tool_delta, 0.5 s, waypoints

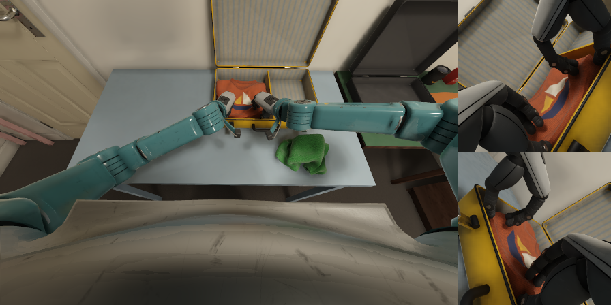R 120 486 397, 0 94 34, -54 -28 79, 23, tips 15 28 124, 21 66 126, 4 66 125. L -6 486 398, 0 94 33, -33 31 -89, 21, tips 15 -29 124, 21 -65 125, 4 -65 125. Base. Head 1 66. Camera 554, 0 91 41, 100 0 0

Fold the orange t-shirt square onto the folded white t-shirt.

R500502501500500500501t500499500i500500500m500500500 L499499502500500500504t500504501i500499500m500500500 B500500500
